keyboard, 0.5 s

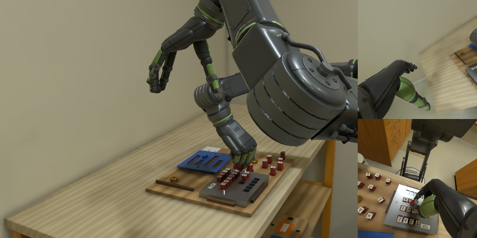R 156 426 1006, -1 94 33, 73 23 -64, 2, tips 16 34 124, 17 57 125, 7 45 63, -10 43 56, -22 42 51. L 8 146 743, 0 100 0, 91 0 -41, 96, tips 15 12 123, 21 -106 124, 4 -106 125, -13 -107 122, -28 -104 102. Base. Camera 515, -1 27 96, 100 5 0

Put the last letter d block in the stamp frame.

R> a1 f24 s15 i1 q10 x1
